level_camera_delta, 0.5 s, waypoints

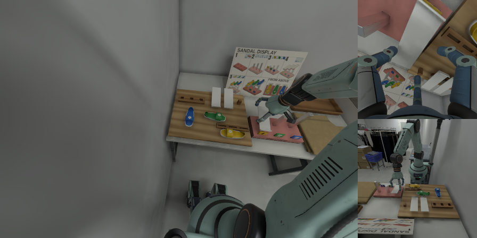R 464 543 371, 5 97 24, -99 1 15, 92, tips 0 -54 147, 46 27 146, -46 27 147. Base. Camera 1465, 0 85 52, 100 0 0

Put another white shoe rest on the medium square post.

R384491620510499499501t500500500i500500500m500500500 B500500500
